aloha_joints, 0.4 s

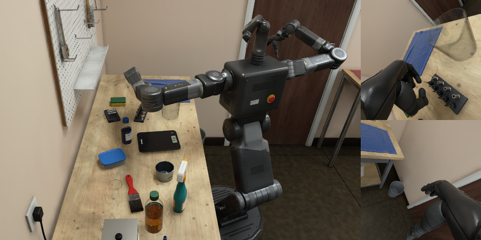R joints 59 99 -31 123 102 -74 13, 336 -379 474, 0 0 -100, 95 30 0, 96, tips 15 -12 123, 21 106 124, 4 106 125, -13 107 122, -28 104 102. L joints 101 98 -107 103 114 -52 -62, 376 465 296, 19 9 -98, -60 80 -4, 4, tips 18 -33 106, 18 -61 108, 6 -43 74, -10 -40 66, -21 -39 59. Torso joints 389. Base. Camera -1166 993 1242, 74 -38 -56, -42 -90 5
[1.769, 1.714, -1.861, 1.801, 1.998, -0.916, -1.087, 0.05, 0.018, -0.033, 0.106, 0.018, -0.061, 0.108, 0.006, -0.043, 0.074, -0.010, -0.040, 0.066, -0.021, -0.039, 0.059, 1.030, 1.723, -0.543, 2.151, 1.778, -1.299, 0.221, 1.00, 0.015, -0.012, 0.123, 0.021, 0.106, 0.124, 0.004, 0.106, 0.125, -0.013, 0.107, 0.122, -0.028, 0.104, 0.102, 0.389, 0.000, 0.000, 0.000]

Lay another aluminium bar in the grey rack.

[1.769, 1.714, -1.861, 1.801, 1.999, -0.915, -1.088, 0.04, 0.018, -0.033, 0.106, 0.018, -0.061, 0.108, 0.006, -0.043, 0.074, -0.010, -0.040, 0.066, -0.021, -0.039, 0.059, 1.030, 1.722, -0.543, 2.151, 1.777, -1.299, 0.222, 1.00, 0.015, -0.012, 0.123, 0.021, 0.106, 0.124, 0.004, 0.106, 0.125, -0.013, 0.107, 0.122, -0.028, 0.104, 0.102, 0.389, -0.073, 0.029, -0.002]
